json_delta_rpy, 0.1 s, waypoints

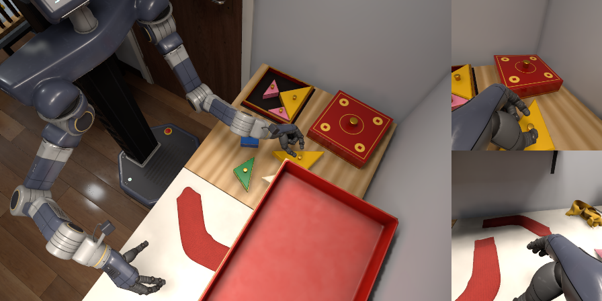R 500 -422 930, 28 50 -82, 87 -50 0, 96, tips 15 -12 123, 21 106 124, 4 106 125, -13 107 122, -28 104 102. L 689 136 873, 70 -16 -70, -21 -98 1, 14, tips 15 -27 124, 15 -67 125, 6 -44 74, -10 -40 66, -22 -39 59. Base. Camera 744 -362 1806, -26 35 -90, 85 53 -4

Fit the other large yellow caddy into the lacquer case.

{"right": {"position": {"x": 0.4, "y": -0.4, "z": -0.4}, "rotation": {"roll": -0.3, "pitch": 0.2, "yaw": -0.1}}, "left": {"position": {"x": -6.5, "y": -1.8, "z": -4.3}, "rotation": {"roll": 0.5, "pitch": 0.1, "yaw": 17.8}, "thumb": {"thumb_x": 0.1, "thumb_y": 0.6, "thumb_z": 0.0}, "index": {"index_x": -0.1, "index_y": 0.2, "index_z": -0.2}, "middle": {"middle_x": -0.1, "middle_y": -0.2, "middle_z": 0.1}, "ring": {"ring_x": -0.1, "ring_y": 0.2, "ring_z": -0.3}, "little": {"little_x": 0.2, "little_y": 0.0, "little_z": 0.1}}, "base": {"forward": 0.3, "left": -0.4, "turn_left": 0.0}}
